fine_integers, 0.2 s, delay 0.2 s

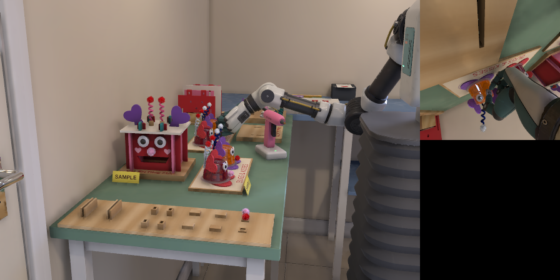R 606 -433 53, 88 -44 -20, 19 70 -69, 5, tips 18 32 106, 19 60 108, 7 44 65, -10 42 58, -21 41 53. Base. Camera 344 1145 434, 17 -95 -27, -98 -18 0
60628,-43303,5268,-2955,18403,-8880,483,1762,3242,10642,1856,6036,10822,653,4413,6503,-990,4206,5798,-2132,4086,5251,0,0,0

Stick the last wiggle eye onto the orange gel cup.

61100,-43515,5118,-2953,18411,-8876,118,1774,3433,10548,1868,5794,10689,651,4385,6808,-981,4175,6057,-2064,4000,5501,-3,10,-1
